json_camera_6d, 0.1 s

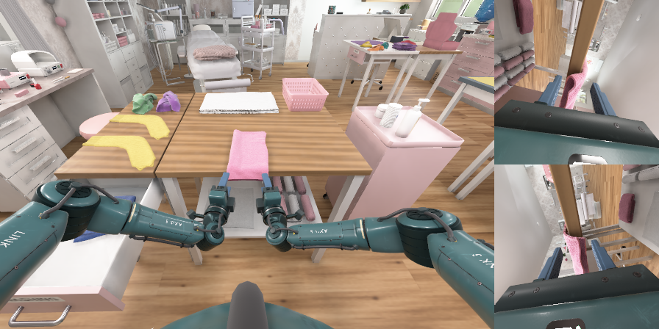R 62 67 687, -13 -61 78, 2 79 62, 55. L -70 63 679, 13 -60 79, -2 -80 -60, 55. Base. Head 0 40. Camera 1281, 0 -77 -64
{"right": {"position": [0.062, 0.067, 0.687], "rotation": [0.992, -0.095, 0.087, 0.021, 0.787, 0.616], "gripper": 0.055}, "left": {"position": [-0.070, 0.063, 0.679], "rotation": [-0.991, -0.062, 0.121, -0.023, -0.797, -0.603], "gripper": 0.055}, "base": [0.000, 0.000, 0.000], "head": [0.002, 0.700]}

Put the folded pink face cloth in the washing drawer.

{"right": {"position": [0.062, 0.064, 0.690], "rotation": [0.992, -0.095, 0.087, 0.021, 0.784, 0.620], "gripper": 0.055}, "left": {"position": [-0.070, 0.060, 0.684], "rotation": [-0.991, -0.062, 0.121, -0.024, -0.798, -0.602], "gripper": 0.055}, "base": [0.000, 0.000, 0.000], "head": [0.001, 0.699]}
